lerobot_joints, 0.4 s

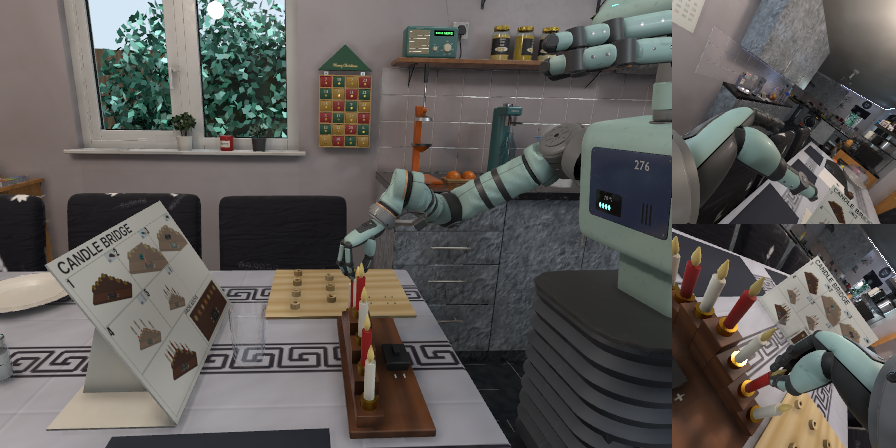R joints 52 35 -36 105 60 -97 69, 558 -99 152, 7 2 -100, 96 26 7, 2, tips 12 30 104, 21 45 105, 5 45 105. L joints 14 77 34 138 69 -85 156, 457 357 504, 85 -51 -15, -52 -86 -4, 81, tips 13 10 103, 18 -89 104, 3 -89 105. Torso joints 232. Base. Camera 637 672 464, -5 -96 -26, -100 5 2
{"right_j1.pos": 51.6, "right_j2.pos": 34.9, "right_j3.pos": -36.3, "right_j4.pos": 104.8, "right_j5.pos": 60.0, "right_j6.pos": -96.8, "right_j7.pos": 69.4, "right_grip.pos": 3, "right_thumb_x.pos": 11.9, "right_thumb_y.pos": 30.4, "right_thumb_z.pos": 104.4, "right_index_x.pos": 20.8, "right_index_y.pos": 44.5, "right_index_z.pos": 105.5, "right_middle_x.pos": 4.9, "right_middle_y.pos": 45.4, "right_middle_z.pos": 104.8, "left_j1.pos": 14.2, "left_j2.pos": 76.6, "left_j3.pos": 34.3, "left_j4.pos": 138.0, "left_j5.pos": 68.8, "left_j6.pos": -85.0, "left_j7.pos": 156.5, "left_grip.pos": 100, "left_thumb_x.pos": 12.7, "left_thumb_y.pos": 10.3, "left_thumb_z.pos": 103.3, "left_index_x.pos": 17.8, "left_index_y.pos": -89.0, "left_index_z.pos": 104.3, "left_middle_x.pos": 3.4, "left_middle_y.pos": -89.5, "left_middle_z.pos": 105.3, "t1.pos": 232.4, "forward.pos": 0.0, "left.pos": 0.0, "turn_left.pos": 0.0}

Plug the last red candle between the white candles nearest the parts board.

{"right_j1.pos": 50.3, "right_j2.pos": 34.4, "right_j3.pos": -37.1, "right_j4.pos": 103.2, "right_j5.pos": 57.5, "right_j6.pos": -93.8, "right_j7.pos": 67.8, "right_grip.pos": 0, "right_thumb_x.pos": 13.9, "right_thumb_y.pos": 41.5, "right_thumb_z.pos": 100.4, "right_index_x.pos": 18.8, "right_index_y.pos": 38.5, "right_index_z.pos": 103.5, "right_middle_x.pos": 4.9, "right_middle_y.pos": 41.4, "right_middle_z.pos": 102.7, "left_j1.pos": 14.5, "left_j2.pos": 76.9, "left_j3.pos": 33.7, "left_j4.pos": 137.7, "left_j5.pos": 68.5, "left_j6.pos": -84.8, "left_j7.pos": 156.6, "left_grip.pos": 100, "left_thumb_x.pos": 12.7, "left_thumb_y.pos": 10.2, "left_thumb_z.pos": 103.3, "left_index_x.pos": 17.8, "left_index_y.pos": -89.0, "left_index_z.pos": 104.3, "left_middle_x.pos": 3.4, "left_middle_y.pos": -89.4, "left_middle_z.pos": 105.3, "t1.pos": 232.1, "forward.pos": 0.0, "left.pos": 0.0, "turn_left.pos": 0.0}
